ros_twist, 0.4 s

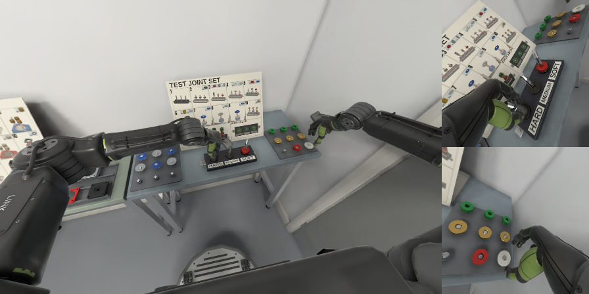R 490 -507 868, -1 -1 -100, 94 -35 0, 50, tips 15 14 124, 24 79 125, 6 80 125, -10 40 66, -22 39 59. L 490 -55 866, 0 -1 -100, -85 52 0, 17, tips 16 -30 124, 25 -60 126, 6 -64 126, -10 -43 56, -22 -41 51. Base. Head -10 48. Camera 100 -17 1333, 66 -11 -75, -17 -98 0

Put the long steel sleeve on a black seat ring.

right_twist: {linear: {x: 0.000, y: 0.000, z: 0.000}, angular: {x: 0.00, y: 0.00, z: 0.00}}
right_gripper: {position: 0.050}
right_thumb: {thumb_x: 0.000, thumb_y: 0.000, thumb_z: 0.000}
right_index: {index_x: 0.000, index_y: 0.000, index_z: 0.000}
right_middle: {middle_x: 0.000, middle_y: 0.000, middle_z: 0.000}
right_ring: {ring_x: 0.000, ring_y: 0.000, ring_z: 0.000}
right_little: {little_x: 0.000, little_y: 0.000, little_z: 0.000}
left_twist: {linear: {x: 0.001, y: 0.005, z: 0.102}, angular: {x: 0.00, y: 0.00, z: 0.00}}
left_gripper: {position: 0.038}
left_thumb: {thumb_x: -0.001, thumb_y: 0.024, thumb_z: 0.000}
left_index: {index_x: -0.002, index_y: -0.033, index_z: -0.001}
left_middle: {middle_x: 0.000, middle_y: -0.022, middle_z: 0.000}
left_ring: {ring_x: 0.001, ring_y: 0.005, ring_z: 0.011}
left_little: {little_x: 0.001, little_y: 0.007, little_z: 0.010}
cmd_vel: {linear: {x: 0.000, y: 0.000}, angular: {z: 0.000}}
head: {pan: 0.00, tilt: 0.00}
